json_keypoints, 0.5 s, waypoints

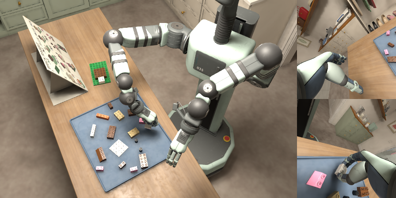R 422 -127 67, 0 0 -100, -24 97 0, 26, tips 13 19 104, 20 57 105, 6 58 105, -8 34 49. L 570 91 272, 0 0 -100, -100 0 0, 81, tips 13 10 103, 18 -89 104, 3 -89 105, -11 -90 102. Base. Camera 1022 268 1280, -48 -32 -82, -56 83 0
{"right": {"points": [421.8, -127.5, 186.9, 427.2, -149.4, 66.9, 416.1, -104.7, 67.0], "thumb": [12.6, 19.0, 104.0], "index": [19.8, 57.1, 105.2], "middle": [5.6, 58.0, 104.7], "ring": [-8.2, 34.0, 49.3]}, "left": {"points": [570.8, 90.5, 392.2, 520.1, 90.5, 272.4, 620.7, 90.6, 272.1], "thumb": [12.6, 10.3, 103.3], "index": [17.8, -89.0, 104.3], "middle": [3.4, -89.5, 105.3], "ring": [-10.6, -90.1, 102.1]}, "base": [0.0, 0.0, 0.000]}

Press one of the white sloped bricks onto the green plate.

{"right": {"points": [380.4, -253.7, 193.7, 372.5, -267.7, 73.8, 386.0, -239.5, 73.7], "thumb": [14.8, 42.0, 96.5], "index": [18.1, 44.0, 101.2], "middle": [5.1, 47.0, 100.7], "ring": [-8.2, 35.4, 47.1]}, "left": {"points": [570.8, 90.9, 392.3, 520.1, 90.9, 272.5, 620.7, 91.0, 272.1]}, "base": [0.0, 0.1, 0.000]}
